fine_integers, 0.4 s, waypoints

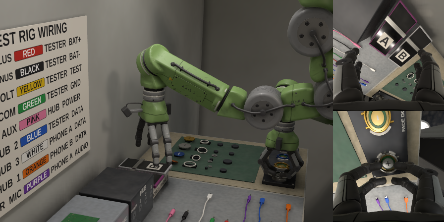R 192 53 827, 0 0 -100, -98 -22 0, 22, tips 18 -20 131, 18 18 131, -18 13 128, -18 -12 129. L 434 357 932, 1 0 -100, 88 -48 1, 126, tips 18 74 147, 18 -74 147, -18 -74 147, -18 74 147. Base. Camera -363 1279 1412, 61 -74 -29, -77 -64 2
19235,5350,82679,-24494,19644,-11,2232,1843,-1989,13091,1842,1843,13092,-1842,1309,12822,-1842,-1243,12860,43381,35744,93220,26961,15991,56,12610,1842,7400,14657,1842,-7408,14654,-1842,-7408,14654,-1842,7408,14654,0,0,0

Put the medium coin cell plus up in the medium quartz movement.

19246,5347,82931,-24506,19646,-19,2467,1843,-2019,13085,1842,2002,13085,-1842,1882,12971,-1842,-1961,13076,43368,35745,93226,26955,15987,82,12610,1842,7401,14657,1842,-7409,14653,-1842,-7409,14653,-1842,7408,14653,2,2,0
